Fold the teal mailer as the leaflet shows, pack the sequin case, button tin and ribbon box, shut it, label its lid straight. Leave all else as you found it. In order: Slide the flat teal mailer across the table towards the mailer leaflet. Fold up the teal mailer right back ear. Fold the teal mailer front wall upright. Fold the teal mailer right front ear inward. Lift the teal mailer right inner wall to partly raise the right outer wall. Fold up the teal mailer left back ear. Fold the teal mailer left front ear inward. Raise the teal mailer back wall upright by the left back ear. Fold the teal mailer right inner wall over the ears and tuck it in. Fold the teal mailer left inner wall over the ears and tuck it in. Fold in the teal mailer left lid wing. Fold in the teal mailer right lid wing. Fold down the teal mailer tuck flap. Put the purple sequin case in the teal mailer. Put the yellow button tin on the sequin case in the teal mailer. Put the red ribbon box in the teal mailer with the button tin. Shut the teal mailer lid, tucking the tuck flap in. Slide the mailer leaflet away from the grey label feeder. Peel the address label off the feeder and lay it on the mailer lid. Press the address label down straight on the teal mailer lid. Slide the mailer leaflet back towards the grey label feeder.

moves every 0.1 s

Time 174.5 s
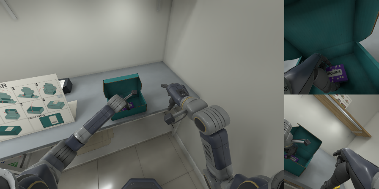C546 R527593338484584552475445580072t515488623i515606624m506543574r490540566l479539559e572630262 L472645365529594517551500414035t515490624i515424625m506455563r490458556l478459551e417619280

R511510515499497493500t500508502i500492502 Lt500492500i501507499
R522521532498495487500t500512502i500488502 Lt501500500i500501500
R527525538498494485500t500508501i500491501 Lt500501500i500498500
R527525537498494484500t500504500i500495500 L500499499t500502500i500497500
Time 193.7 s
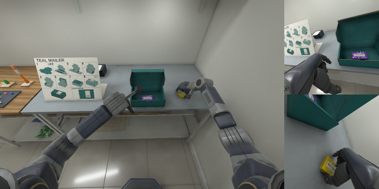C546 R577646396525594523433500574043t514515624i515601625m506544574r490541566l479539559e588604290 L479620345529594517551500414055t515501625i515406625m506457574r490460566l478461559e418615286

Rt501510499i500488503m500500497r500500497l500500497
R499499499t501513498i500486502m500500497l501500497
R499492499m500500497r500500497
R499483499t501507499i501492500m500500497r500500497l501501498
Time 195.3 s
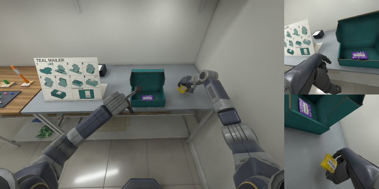C546 R577633396525594523433500574024t516527624i515587626m506545563r490542556l478542551e590600291 L479620345529594517551500414055t515501625i515406625m506457574r490460566l478461559e418615286

hold
hold
R490490482500496500500e508504490
R480481465500492500500e513510481
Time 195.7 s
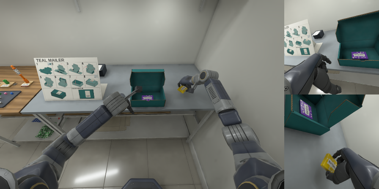C546 R575631393525594524431500572024t516527624i515587625m506545563r490543556l478542551e592601289 L479620345529594517551500414055t515501625i515406625m506457574r490460566l478461559e418615285

R476478458500491500500
R476478458500491500500
R475479461499490500500
R472482464499489500500
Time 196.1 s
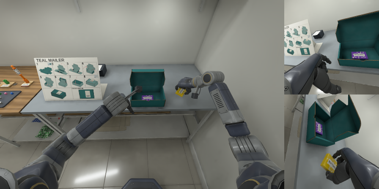C546 R565622376521594527421500562024t516527624i515587625m506545563r490543556l478542551e595606282 L479620345529594517551500414055t515501625i515406625m506457574r490460566l478461559e418615286

R468486469499488500500
R465489475499487500500
R460493482500485500500e496498506
R456498488500484501500e493497510
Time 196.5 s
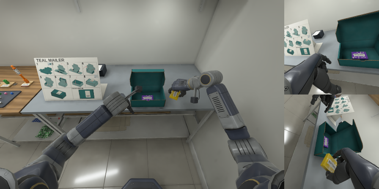C546 R550618365516594531411500545024t516527624i515587625m506545563r490543556l478542551e595607281 L479620345529594517551500414055t515501625i515406625m506457574r490460566l478461559e418615286

R454501492500483501500e489497514
R453503494500483500500e486496517
R452503495500483500500
R452503495500482500500
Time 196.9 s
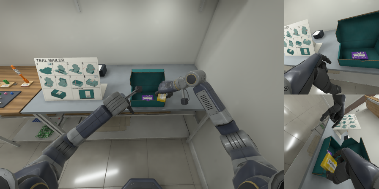C546 R531619363508594533403500524024t516527624i515587625m506545563r490543556l478542551e589606288 L479620345529594517551500414055t515501625i515406625m506457574r490460566l478461559e418615286

R452503495500482500500
R456502496500484501500
R473501497500490501500
R491500498
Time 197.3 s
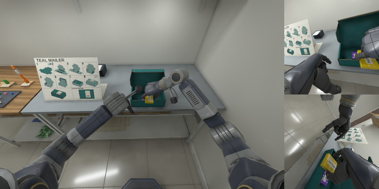C546 R511620362499594534400500498024t516527624i515587625m506545563r490543556l478542551e582604294 L479620345529594517551500414055t515501625i515406625m506457574r490460566l478461559e418615286

hold
hold
Rt501513496i501487500
hold
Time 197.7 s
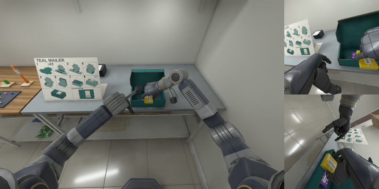C546 R511620362499594534400500498024t516527623i515587625m506545563r490543556l478542551e581604294 L479620345529594517551500414055t515501625i515406625m506457574r490460566l478461559e418615286

hold
R501499499
hold
hold
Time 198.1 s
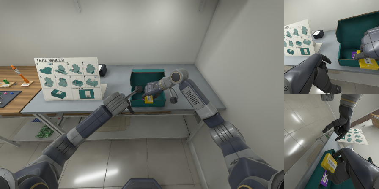C546 R511620362499594534400500498024t516528623i516588626m506545563r490543556l478542551e581604294 L479620345529594517551500414055t515501625i515406625m506457574r490460566l478461559e418615286

hold
R500501518
R499503536
R499505541e485480521
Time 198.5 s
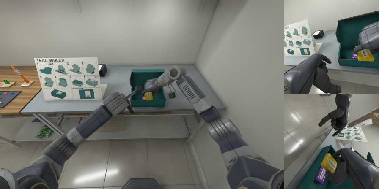C546 R511621372499594534400500498024t516528623i516588626m506545563r490543556l478542551e578601298 L479620345529594517551500414055t515501625i515406625m506457574r490460566l478461559e418615286

R499508537e485482518
R500515526
R500524514
R500531506
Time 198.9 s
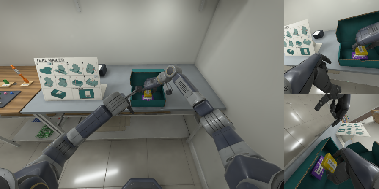C546 R511628382499594534400500498024t516528623i516588626m506545563r490543556l478542551e573597303 L479620345529594517551500414055t515501625i515406625m506457574r490460566l478461559e418615286

R500532502
R500526500
R500517499
R500508499
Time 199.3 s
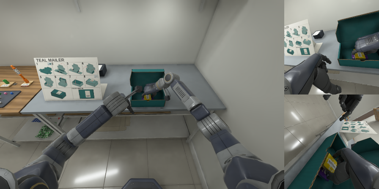C546 R511640383499594534400500498024t516528623i516588626m506545563r490543556l478542551e571601301 L479620345529594517551500414055t515501625i515406625m506457574r490460566l478461559e418615286

hold
hold
Rt500509498i500489500 L495488500504506502500t500496500i500503500
Rt500503499i500496500 L490476501508513505500i500504500
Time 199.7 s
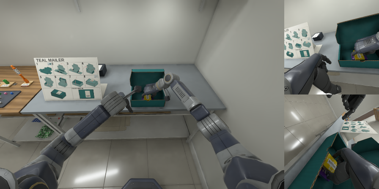C546 R511640383499594534400500498024t516527623i516588626m506545563r490543556l478542551e571601301 L477617345528594519546505411052t515499625i515408625m506457574r490460566l478461559e416614286

Rt500499500i500501500 L488471501509515506500t500498500i500502500
R500498498t500498500i500502500 L488471501508516506500t500496500i500504500e480487498
R500494499t500497500i500503500 L489472501509516506500t499500500i500499500e478487496
R500486499t500496500i500504500 L489472501509515506500i500499500
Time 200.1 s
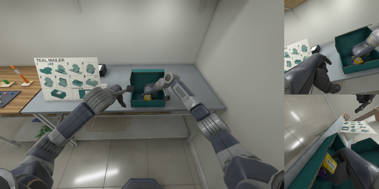C546 R511640383499594534400500498027t515525623i516590626m506545563r490543556l478542551e571601301 L473606346525594525525518405047t515496625i515411625m506457574r490460566l478461559e408609284

R500471497t500480501i500509500m500499505r500500503l500499504 L488472501509515505500t500501500
R501460492t500480501i500506500m500498507r500499504l500499503e509486505 L488471501509515505500
R501464478t500484501i500501500m500498507r500498507l501498506 L489472501509515506500
R501475463t500493500i500495500m500500506r500499504l500499503 L489472501509515506500
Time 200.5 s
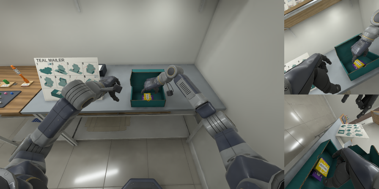C546 R511625376499594534400500498050t515504624i516596626m506542570r490541561l478540556e575598301 L467592348523592532498534406049t515497625i515409625m506457574r490460566l478461559e400604281

R501483454t500497500i500494500m500501504r500501504l500500503 L489472501509515505500
R500487451m500501503r500500502l500500502 L488472501509515505500e483487491
R499490450r500500502 L488472501508515506500
R497490450e512512483 L488472501508516506500
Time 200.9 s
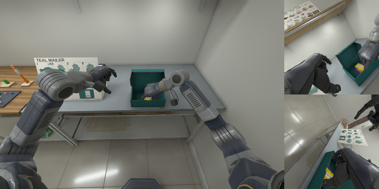C546 R511619356499594535400500498050t515503624i516591626m506544574r490541564l478539558e583605293 L462580349523589539473544414049t515497625i515409625m506457574r490460566l478461559e392599278

R496490451r500499501l501500501e510509484 L488472501509516505500
R497490451r500499501e507510485 L489474501509514505500
R497490451r500499501e505510487 L494484500505508503500
R497491455e504508489 L499495500502503501500
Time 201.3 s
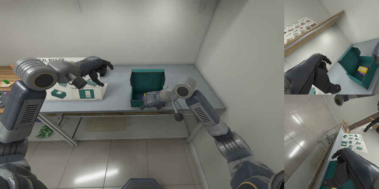C545 R509614335499594535400500498050t515503624i516591626m506544574r490540566l479539559e587610286 L458571350525587543457550425049t515497625i515409625m506457574r490460566l478461559e389594276

R498494472
R500498490 L501500499
hold
hold
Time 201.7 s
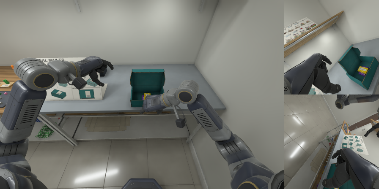C546 R509614330499594534400500498050t515503624i516591626m506544574r490540566l479539559e587611284 L458571350525586544457550425049t515497625i515409625m506457574r490460566l478461559e389595276

hold
R500499499
L501500498
hold
L501500498
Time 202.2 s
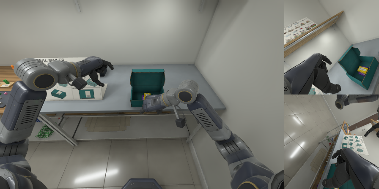C546 R509614330499594534400500498050t515503624i516591626m506544574r490540566l479539559e587611284 L458571350525586544457550425049t515497625i515409625m506457574r490460566l478461559e389595276

hold
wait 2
B500501500
B501506498
B502513496
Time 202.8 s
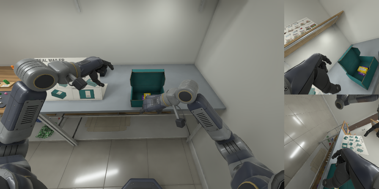C545 R509614330499594534400499498050t515503624i516591626m506544574r490540566l479539559e586611284 L458571350525586544457550425049t515497625i515409625m506457574r490460566l478461559e388595276

B504520494
B505526493
B506532491
B507538489
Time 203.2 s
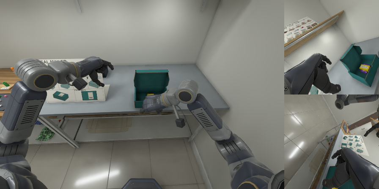C546 R509614330499594534400499498050t515503624i516591626m506544574r490540566l479539559e586611284 L458571350525587544457550425049t515497625i515409625m506457574r490460566l478461559e388595276

B509543487
B510548486
B511553485
B511557484
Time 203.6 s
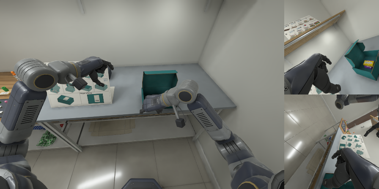C545 R509614330499594534400499498050t515503624i516591626m506544574r490540566l479539559e586611284 L458571350525586544457550425049t515497625i515409625m506457574r490460566l478461559e388595276

B512560482
B513563481
B513566481
L500500500 B513567481
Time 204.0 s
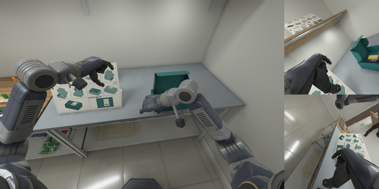C545 R509614330499594534400500498050t515503624i516591626m506544574r490540566l479539559e587611284 L458571350525586544457550425049t515497625i515409625m506457574r490460566l478461559e388595276

B514568480
B514569480
B514569480
B514568480
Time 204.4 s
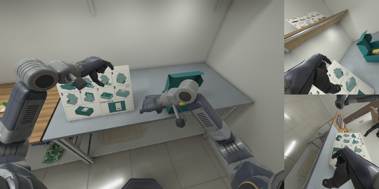C546 R509614330499594534400500498050t515503624i516591626m506544574r490540566l479539559e584611284 L458571350525586544457550425049t515497625i515409625m506457574r490460566l478461559e385595278

B514566481
B513564482
B512561482
B511558483
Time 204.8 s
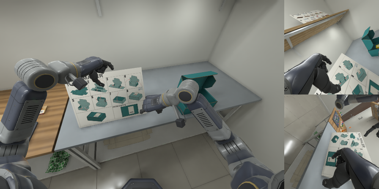C546 R509614330499594534400500498050t515503624i516591626m506544574r490540566l479539559e587611284 L459571350525586544457550425049t515497625i515409625m506457574r490460566l478461559e389595276

B511554484
B510550486
B509545487
B508540488
